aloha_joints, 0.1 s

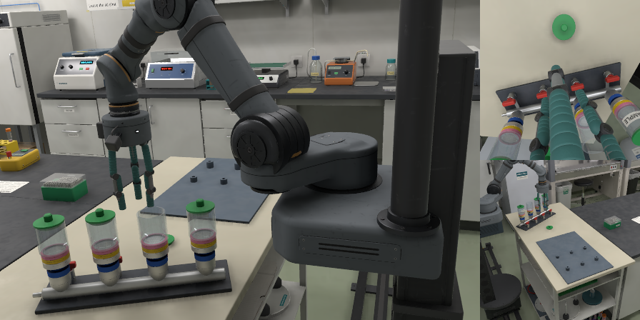R joints -49 69 30 99 -16 59 -1, 518 -5 162, 0 1 -100, -57 -82 0, 56. Torso joints 770. Base. Camera -38 846 564, 32 -90 -31, -95 -31 -6
[-0.856, 1.196, 0.525, 1.732, -0.272, 1.038, -0.013, 0.43, 0.770, 0.000, 0.000, 0.000]

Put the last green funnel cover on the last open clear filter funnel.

[-0.806, 1.239, 0.618, 1.744, -0.235, 0.907, -0.065, 0.43, 0.770, 0.000, 0.000, 0.000]
